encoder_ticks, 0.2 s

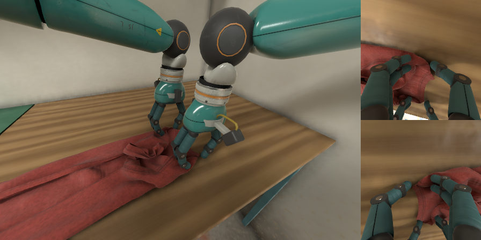R joints 74 44 -78 107 77 -74 -32, 381 -64 20, -4 12 -99, -35 93 13, 39, tips 0 -28 145, 12 28 147, -12 28 147. L joints 88 15 -83 56 -94 83 -3, 503 0 20, -6 11 -99, 47 -87 -13, 39, tips 0 28 145, 12 -28 147, -12 -28 147. Torso joints 483. Base. Head -6 34. Camera 195 -9 257, 82 -8 -56, -10 -100 0
2891,2544,1161,3265,2925,1207,1685,39,0,-28,145,12,28,147,-12,28,147,3044,2224,1100,2686,981,2992,2014,39,0,28,145,12,-28,147,-12,-28,147,483,0,0,2048,1983,2440

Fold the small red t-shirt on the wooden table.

2889,2542,1159,3261,2924,1210,1682,39,0,-29,146,12,28,147,-12,28,146,3043,2223,1099,2683,981,2992,2012,40,0,29,146,12,-28,147,-12,-28,147,482,0,0,2048,1984,2439
